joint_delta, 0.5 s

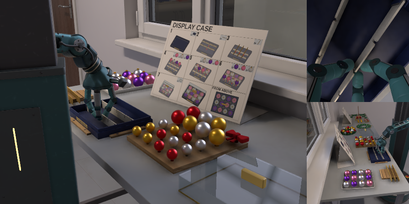R joints 62 -20 96 -9 -37 -165, 181 -206 28, 1 1 -100, -32 95 1, 12, tips 0 -16 153, 11 7 152, -12 7 152. Torso joints 834. Base. Camera -930 -131 449, 92 -21 -33, -23 -97 -3

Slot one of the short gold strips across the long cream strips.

R467482619487396524507t500498500i504502501m496502501
